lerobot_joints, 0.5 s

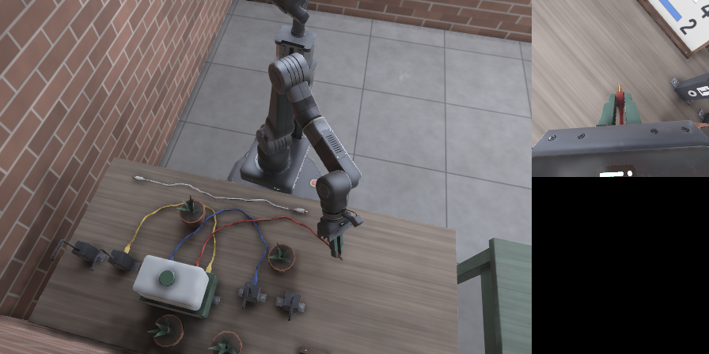R joints -51 16 86 -17 41 -4, 489 366 926, 53 35 -78, 81 -49 33, 13. Torso joints 200. Base. Camera 860 277 1981, -45 -18 -88, -36 93 0
{"j1.pos": -51.3, "j2.pos": 16.5, "j3.pos": 85.8, "j4.pos": -17.1, "j5.pos": 41.3, "j6.pos": -4.4, "grip.pos": 12, "t1.pos": 199.6, "forward.pos": 0.0, "left.pos": 0.0, "turn_left.pos": 0.0}

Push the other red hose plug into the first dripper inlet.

{"j1.pos": -52.7, "j2.pos": 23.5, "j3.pos": 80.2, "j4.pos": -40.7, "j5.pos": 52.4, "j6.pos": 23.9, "grip.pos": 0, "t1.pos": 199.6, "forward.pos": -0.1, "left.pos": 0.0, "turn_left.pos": 0.0}
